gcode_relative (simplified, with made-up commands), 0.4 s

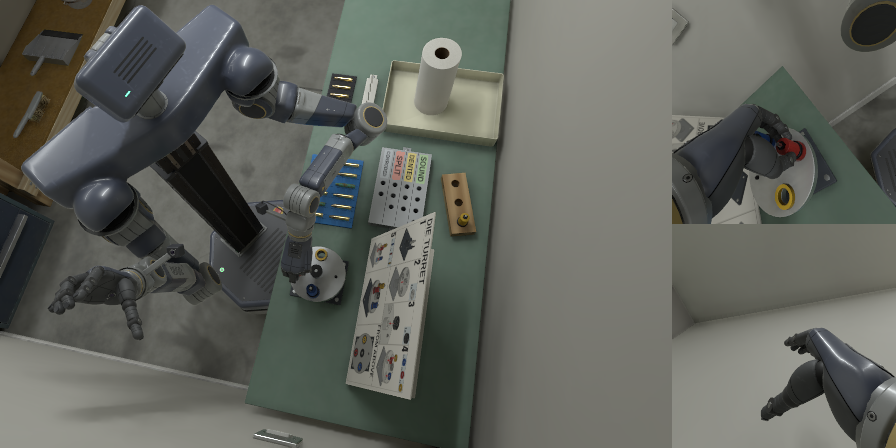R 350 -303 617, 82 -26 50, -52 -1 85, 96, tips 15 -12 123, 21 106 124, 4 106 125, -13 107 122, -28 104 102. L 369 -15 110, 0 1 -100, -45 89 1, 18, tips 16 -31 123, 23 -63 124, 5 -64 124, -10 -40 61, -21 -39 56. Base. Camera 700 -117 1271, -26 21 -94, 75 66 -6

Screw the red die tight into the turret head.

T2 G91 G1 X-0.3 Y0.4 Z-0.6 A-0.4 B0.3 C-40.5 S3.1
T2 M100 (thumb) -2.0 10.7 5.3
T2 M100 (index) 1.2 -5.0 2.4
T2 M100 (middle) 0.6 -5.9 2.7
T2 M100 (ring) 0.2 -0.6 -4.4
T2 M100 (little) -0.8 -1.4 -3.6
